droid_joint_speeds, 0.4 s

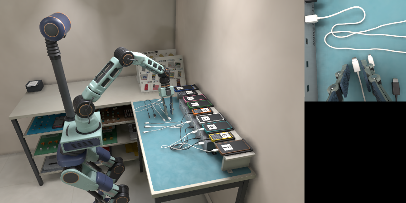R joints -14 44 10 84 -29 62 121, 573 116 57, 4 -33 -94, -99 -12 0, 28. Torso joints 291. Base. Camera 191 -1113 871, 18 85 -49, 97 -23 -4

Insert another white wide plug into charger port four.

[-0.01, 0.04, -0.02, 0.01, -0.01, -0.05, 0.02, 0.80, 0.000, 0.000, 0.000, 0.000]
